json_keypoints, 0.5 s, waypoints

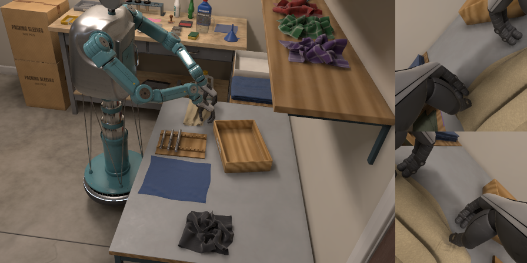R 579 -67 817, -4 0 -100, 100 7 -4, 23, tips 15 27 125, 21 65 126, 4 65 125. L 579 95 816, -5 0 -100, -100 7 5, 8, tips 15 -34 124, 21 -56 125, 4 -58 125. Base. Camera 683 -1730 1960, -7 80 -59, 99 13 6
{"right": {"points": [583.9, -66.4, 936.4, 556.9, -68.4, 817.5, 600.2, -65.2, 815.6], "thumb": [14.9, 26.7, 124.9], "index": [21.5, 65.3, 125.6], "middle": [4.1, 65.0, 125.5]}, "left": {"points": [585.3, 94.6, 936.0, 565.1, 95.9, 816.9, 593.1, 94.0, 815.5], "thumb": [14.9, -33.7, 124.4], "index": [21.2, -55.6, 125.4], "middle": [4.0, -57.8, 125.2]}, "base": [0.0, 0.0, 0.000]}

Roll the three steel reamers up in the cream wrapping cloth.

{"right": {"points": [574.1, -65.2, 945.5, 557.1, -66.9, 824.6, 602.0, -63.6, 826.7], "thumb": [14.8, 25.7, 124.9], "index": [21.5, 66.7, 126.0], "middle": [4.2, 66.4, 125.5]}, "left": {"points": [579.7, 96.0, 945.8, 563.1, 97.1, 825.0, 606.9, 94.1, 826.9], "thumb": [14.9, -27.2, 124.4], "index": [21.2, -66.0, 125.4], "middle": [4.0, -66.0, 125.0]}, "base": [0.0, -0.2, 0.000]}
